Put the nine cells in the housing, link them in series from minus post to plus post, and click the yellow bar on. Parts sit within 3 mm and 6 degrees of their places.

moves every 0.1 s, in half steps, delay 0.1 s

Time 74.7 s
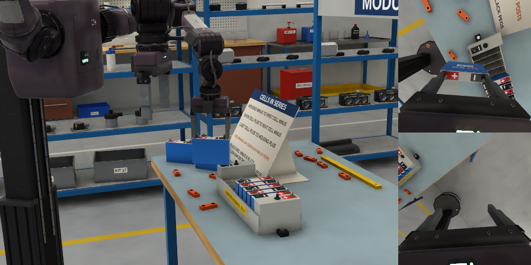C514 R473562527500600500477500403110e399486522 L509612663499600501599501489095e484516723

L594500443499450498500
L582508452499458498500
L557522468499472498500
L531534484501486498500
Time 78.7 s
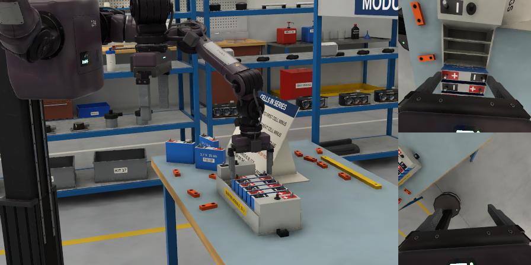C514 R473562527500600500477500403110e399485522 L533639649500600500596500528110e488534697

L497456503499500498500
L492454514
L481466530500504500500
L466482563499510502500
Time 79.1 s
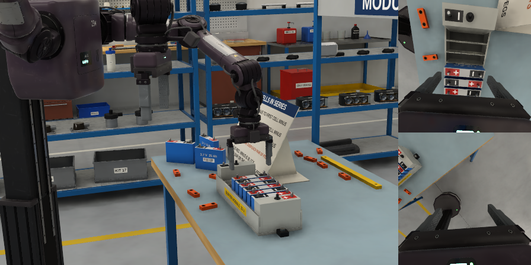C514 R473562527500600500477500403110e399485522 L532631651501600500596499527110e489528704

L451494594500514500500e483476593
L444498613500516500500
L439498616499518502500
L440500614499518502500
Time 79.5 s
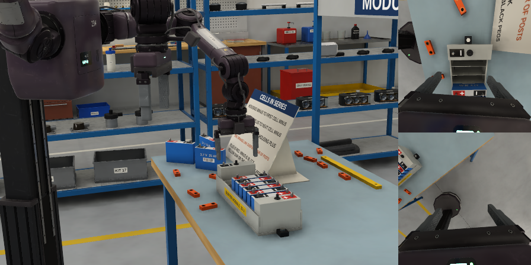C514 R473562527500600500477500403110e399485522 L519630677500600500599500513110e482524728

L440500612500518500500
L440500612500518500500
L440498612500518500500
L440500612500518500500
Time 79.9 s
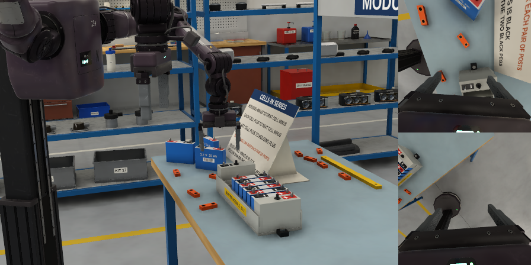C514 R473562527500600500477500403110e399485522 L507630699501600499600499501110e466523750

L442500613500518500500
L442500615501518502500
L442498613502518501500
L440498612500520500500
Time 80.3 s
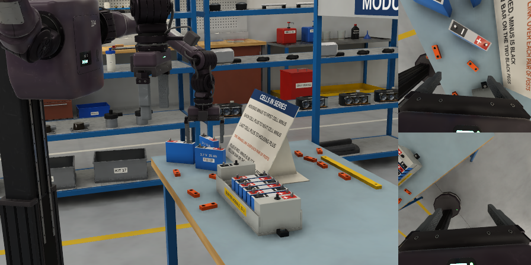C514 R473562527500600500477500403110e399485522 L495630724501600499599499487110e443525765

L440500612500518500500
L440500612500518500500
L441500610502518501500
L444498605502518501500
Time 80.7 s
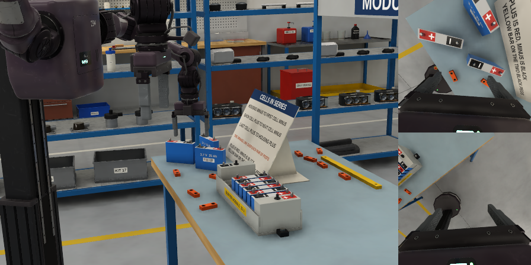C514 R473562527500600500477500403110e400485522 L482630749500600499596500473110e419528771

L452498593500516500500
L461498572500512500500e455504498
L474498549502508499500
L487498525502504499500
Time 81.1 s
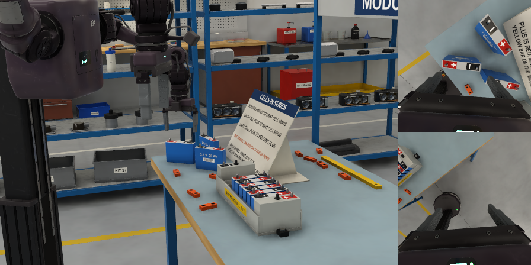C514 R473562527500600500477500403110e400485523 L473630766500600499593499464110e407528771

L493500509
hold
hold
hold
hold
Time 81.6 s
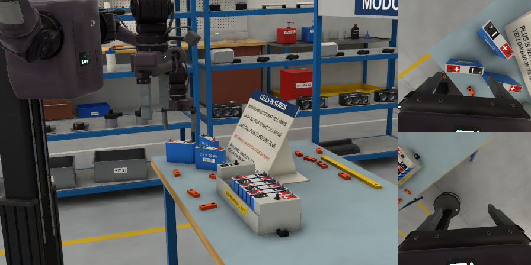C514 R473562527500600500477500403110e400485523 L473630767500600500593500463110e406528770

hold
L497498497
L499498496
L499498496
hold
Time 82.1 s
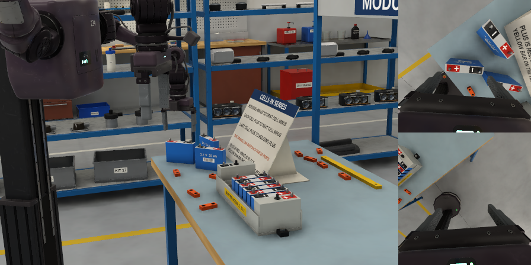C514 R473562527500600500477500403110e400485523 L473630766500600500593500463110e407528771

hold
hold
L498520501500502500500
L497542503
L497548503
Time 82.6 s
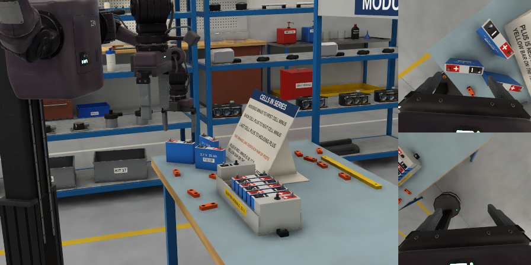C514 R473562527500600500477500403110e400485523 L473633767500600500593500462110e409527771

L498542501
L498526499500500500500
L499510498
hold
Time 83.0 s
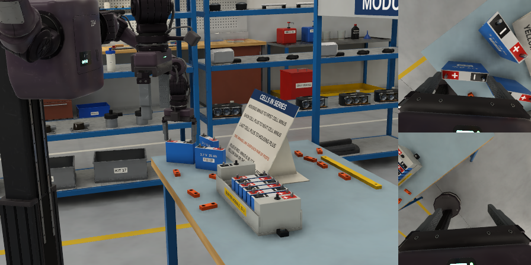C514 R473562527500600500477500403110e400485523 L473641767500600500593500462110e413527771

hold
L498498499500500500460
L498498499500500500460
L498498499500500500460
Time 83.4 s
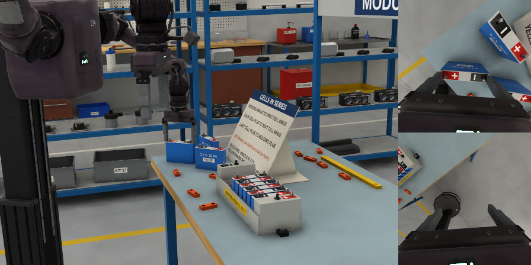C514 R473562527500600500477500403110e400485523 L473641767500600500593500462110e414527771

L498498499500500500460
L498498499500500500490
L498498499500500500490
L498498499500500500490
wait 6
Le508496500
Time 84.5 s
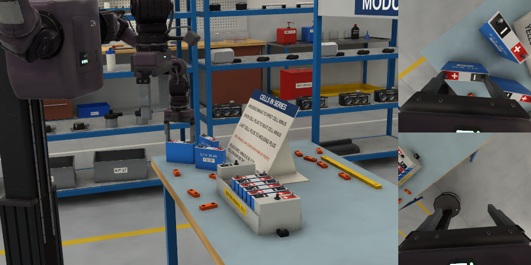C514 R473562527500600500477500403110e400485523 L473641767500600499593500462095e414527771

Le512486501
Le514482502
Le514480502
Re506500502 Le515482500
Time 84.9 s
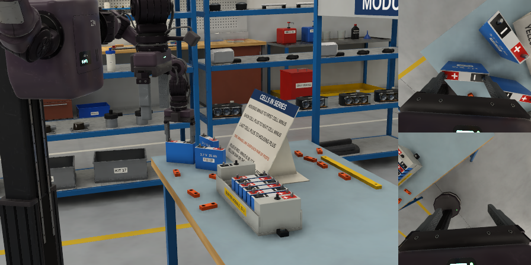C514 R473562527500600500477500403110e400485523 L473641767500600499593500462095e415525771

R496498499 L496498499e519478497
L497496497e513484497
L497470497e492486500
L498436499
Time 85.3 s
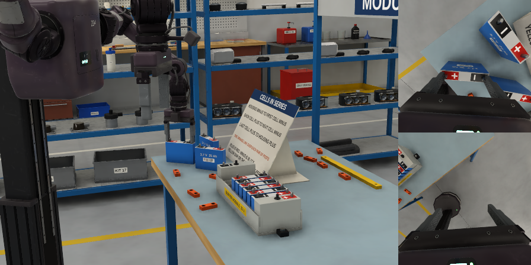C514 R474562527500600500477500403110e400485522 L473640767499600499593500462095e417521771

L500398500
L497376495
L502374484501504498500
L513384468501512498500e489470495
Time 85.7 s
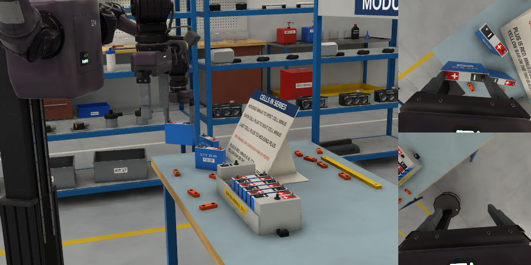C514 R473561527500600500477500403110e399485522 L474612765500600500592500460095e406516770

L532422436500536500500e532464498
L547464405500562500500e566478500
L556490387500574500500e582508502
L554496386500572500500
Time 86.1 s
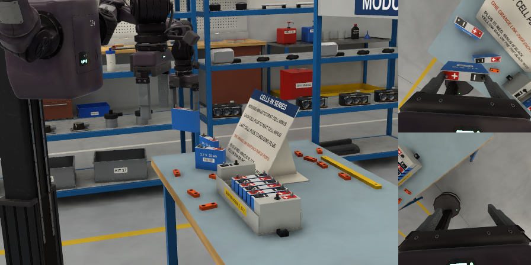C514 R474562527500600500477500403110e400485523 L485606744499600500564501423095e418512770

L537494419498550499500
L513492460499524498500
L500494485499510498500
L498494491500508500500
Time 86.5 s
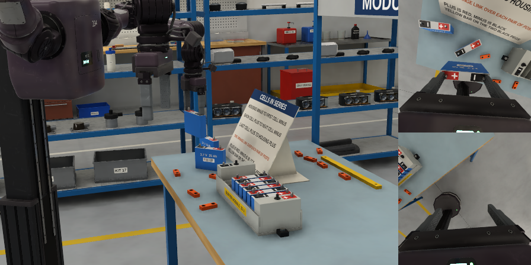C514 R473562527500600500477500403110e399485522 L488605736500600500548500412095e426517770

L503494488500508500500
L508496486500508500500
L506496485500508500500
L504496485500508500500
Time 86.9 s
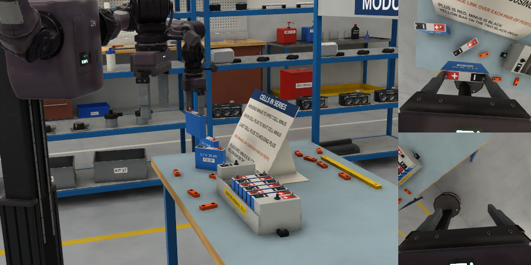C514 R473562527500600500477500403110e400485522 L490606733499600500543500410095e429519769

L502494486501508498500
L501494488501508498500
L502494486500508500500
L504494487500508500500
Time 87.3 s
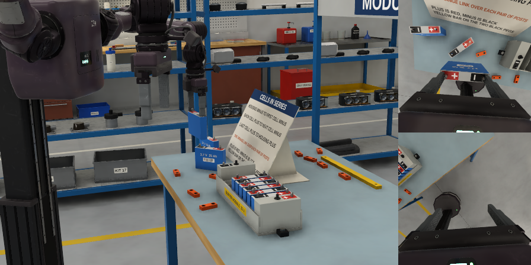C514 R473561527500600500477500403110e399485522 L491605730499600500536500407095e431521769

L506494487500510500500
L504496487500510500500
L502496486498508499500
L502496486499506498500
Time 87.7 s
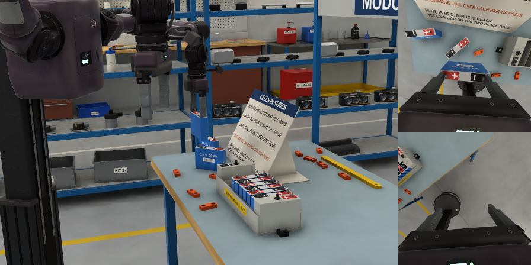C514 R474562527500600500477500403110e399485522 L493606728499600499530500405095e434523768

L502496486501508498500
L504496487500510500500
L507496481500512500500e522514494
Re505498504 L510494478500514500500e530496490
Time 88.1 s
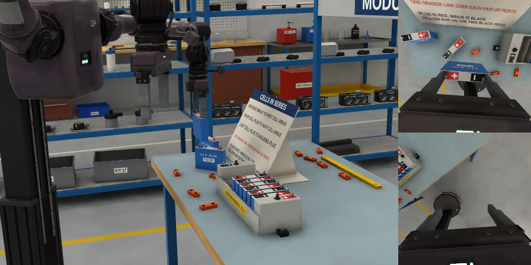C514 R473562527500600500477500403110e399485522 L494606725500600499523500403095e437524768

L511492474500516500500e534490489
Re505498504 L514490471501520498500e539484486
L515490467502524499500
L517488467502524499500
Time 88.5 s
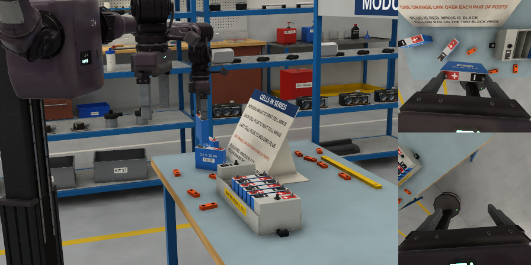C514 R473562527500600500477500403110e399485522 L497606719499600500511500401095e441524766

L517488469502522499500
L512494472500518500500
L513494468498520499500
L527494439499540498500
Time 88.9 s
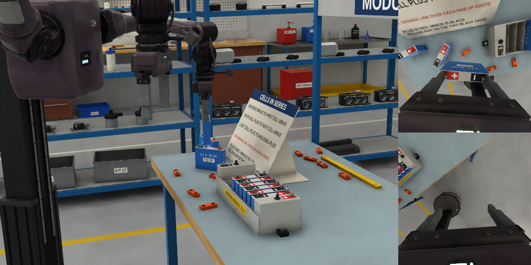C514 R473562527500600500477500403110e399485522 L500606713499600500497500400095e449521763

L544494406501562498500e594466437
L556494387500574500500e606456415
L560492386501574498500e598454400
L556494387501574498500e585464395
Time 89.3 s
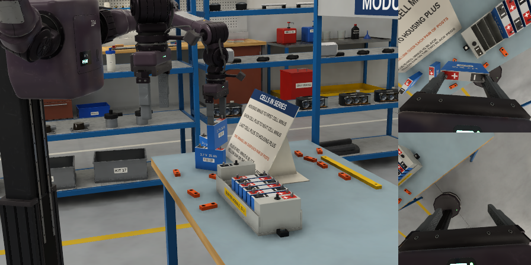C514 R474562527500600500477500403110e399485523 L514606687499600500441500419095e469513746

L555492391501576498500e574478390
L554500393498576499500e565492383
L555510397498572499500e553496382
L547538413499554498500e542520393
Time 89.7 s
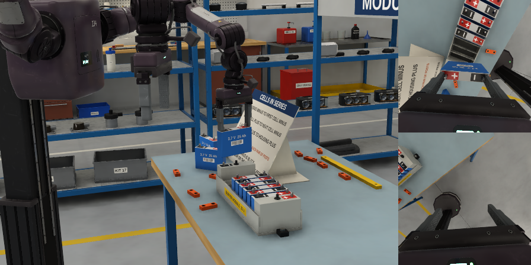C514 R473562527500600500477500403110e399485522 L525607666499600500409499458095e483510721

L534566437499532498500e531544411
L517570467501514498500e518546441
L507556491501504498500
L499532504
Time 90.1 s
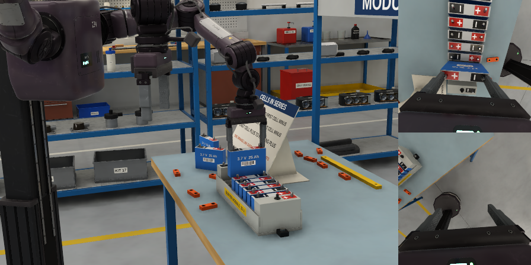C514 R474562526500600500477500403110e399486523 L531622656500600501404500473095e488518708

L496508507
L495496505
hold
hold
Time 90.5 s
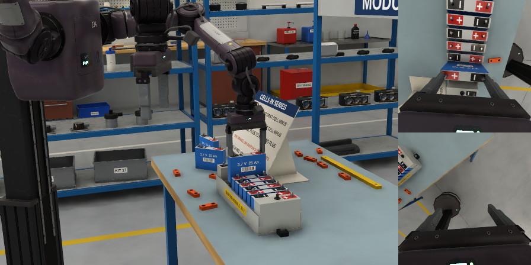C514 R473562527500600500477500403110e399486523 L530624657500600501404500473095e488519708

L499496502
hold
L497500503
L496504505
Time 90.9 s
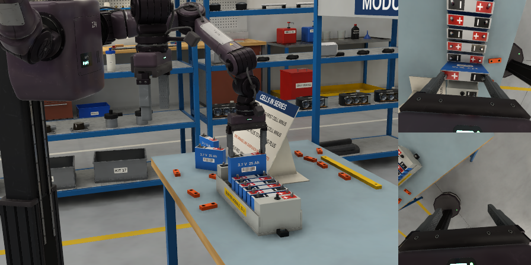C514 R473562527500600500477500403110e399486523 L531624657500600501404500472095e488520708

L496508505
L498510506
L499518504
L499526502
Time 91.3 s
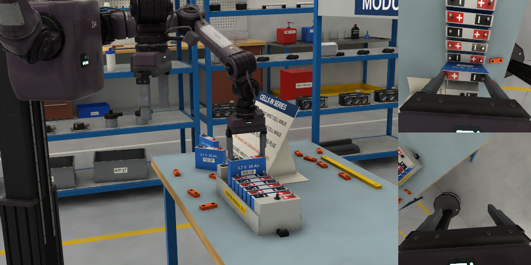C514 R473562527500600500477500403110e399486523 L531629657500600501404500472095e488522707

L498538501
L498544501
L497538503
L497524503
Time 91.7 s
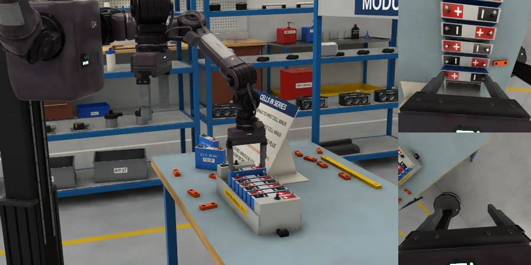C514 R473562527500600500477500403110e399486523 L531639657500600501404500473095e489528705

L497508503
hold
L498496501
hold
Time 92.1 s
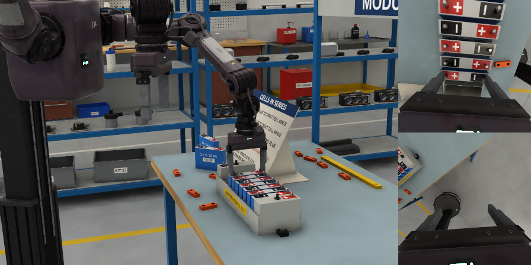C514 R473562527500600500477500403110e399486523 L531639657500600501404500472095e489529704

L498500501500500500515
hold
hold
hold
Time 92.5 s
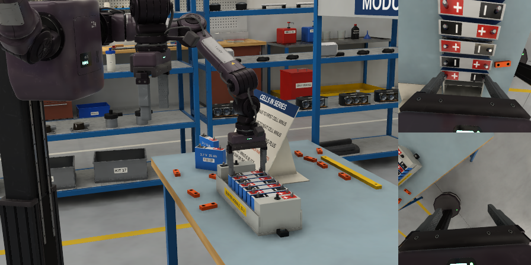C514 R473562527500600500477500403110e399486523 L531639657500600501404500472104e489529704

hold
hold
L497496503
L497476503498500499500
L497456503
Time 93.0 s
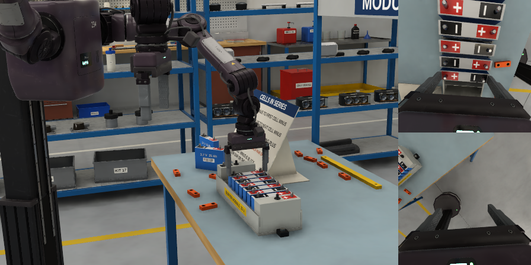C514 R473562527500600500477500403110e399486523 L531639657500600501404500473110e489528705

L496454513500496500500
L492466529499490502500
L483480562499476502500
L476494593500462500500
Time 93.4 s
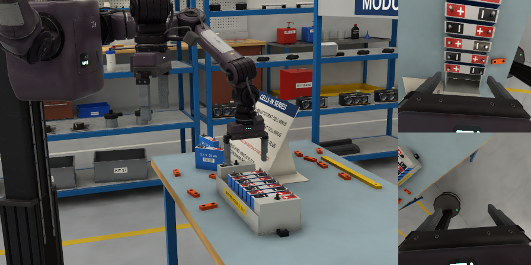C514 R473562526500600500477500403110e399486523 L530630661500600500406500467110e487523714

L473498613500454500500
L471498621500452500500
L469500620500452500500
L470500618500450500500e451500582
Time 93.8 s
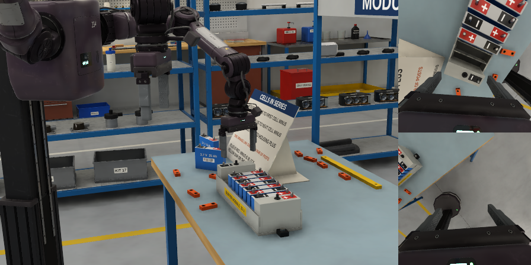C514 R473562527500600500477500403110e399486523 L523630689500600500426500433110e478523736

L470498618500450500500e446496576
L470498618500452500500e441498571
L468500618500452500500
L470500618500450500500
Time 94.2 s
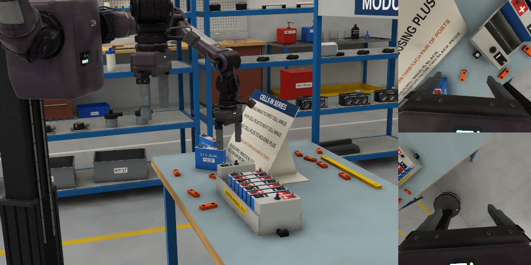C514 R473562527500600500477500403110e399485522 L517630715500600499456500410110e463523753

L472498619500450500500
L472498619500450500500
L471500614500452500500
L470500616502452501500
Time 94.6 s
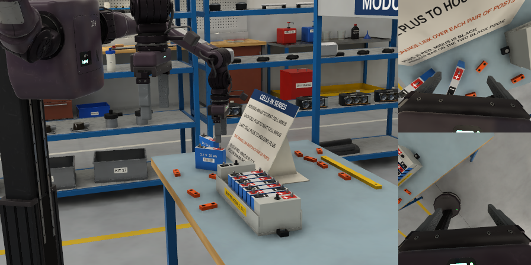C514 R473562527500600500477500403110e399485522 L511630739501600499489499401110e448525763

L470498616502452501500
L471498614500452500500
L472498609500454500500
L475498599500458500500
